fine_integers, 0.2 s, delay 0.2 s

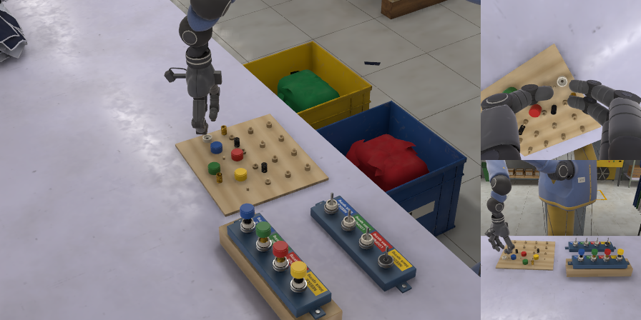R 411 -898 961, 0 2 -100, -97 -24 0, 24, tips 0 -24 159, 15 22 160, -15 22 160. Base. Camera 1848 -161 2124, -71 -32 -62, -38 92 -4
41076,-89834,96118,-24658,19249,185,2376,0,-2380,15859,1517,2243,15956,-1517,2249,16028,0,0,0

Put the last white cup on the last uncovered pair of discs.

41092,-89821,95263,-24683,19230,149,2369,0,-2380,15853,1517,2183,15949,-1517,2190,16021,2,2,3
